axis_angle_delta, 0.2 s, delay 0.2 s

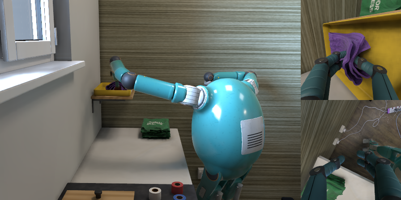R 363 -240 193, 0 0 -100, -100 -1 0, 29, tips 0 -24 145, 12 22 147, -12 22 147. L 641 335 381, 58 -38 -72, -60 40 -69, 9, tips 0 12 144, 12 -14 146, -12 -13 146. Base. Camera -1120 1261 702, 81 -55 -21, -56 -83 1

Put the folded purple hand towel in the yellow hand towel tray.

right position: 0.0 0.0 0.0; gripper: 2.9; thumb: 0.0 0.0 0.0; index: 0.0 0.0 0.0; middle: 0.0 0.0 0.0
left position: -0.1 -0.2 1.4; rotation: -0.66 -0.75 0.00 4.7; gripper: 0.0; thumb: 0.0 -0.5 -0.2; index: 0.0 0.5 -0.2; middle: 0.0 0.5 -0.2
